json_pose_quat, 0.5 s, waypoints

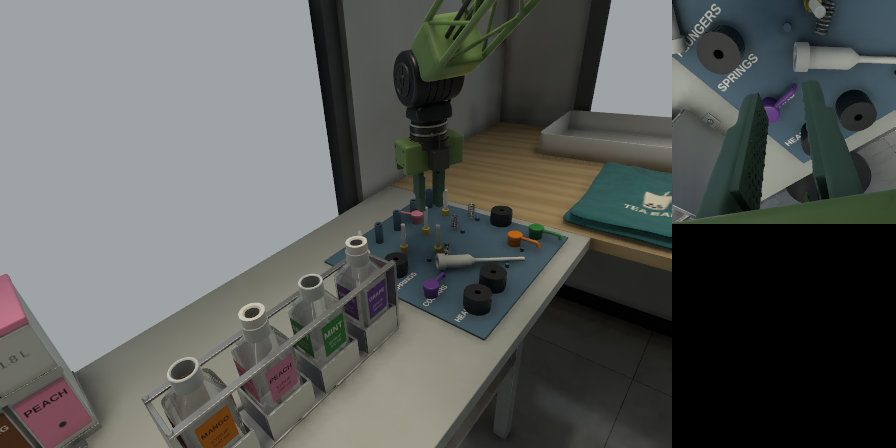R 961 -155 136, 0 1 -100, -16 -99 -1, 25. Base. Camera 423 266 500, 80 -34 -49, -45 -89 -13
{"arm": {"position": [0.961, -0.155, 0.136], "rotation": [0.003, -0.997, 0.081, 0.001], "gripper": 0.025}, "base": [0.000, 0.000, 0.000]}

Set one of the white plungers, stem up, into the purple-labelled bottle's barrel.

{"arm": {"position": [0.978, -0.197, 0.113], "rotation": [-0.001, -0.995, 0.105, 0.000]}}
